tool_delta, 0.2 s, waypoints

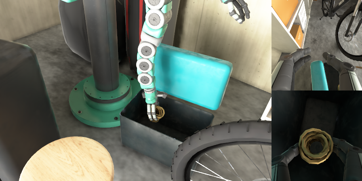R 109 879 890, 23 97 -7, -26 0 -96, 78, tips 0 -50 145, 12 45 146, -12 45 147. L 457 393 967, 53 71 -47, -66 0 -75, 30, tips 0 24 146, 12 -23 147, -12 -23 147. Camera 1114, 0 63 77, 100 0 0

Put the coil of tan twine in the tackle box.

R501500498500500500503t500499500i500501500m500501500 L500500500500500500501i500501500m500501500
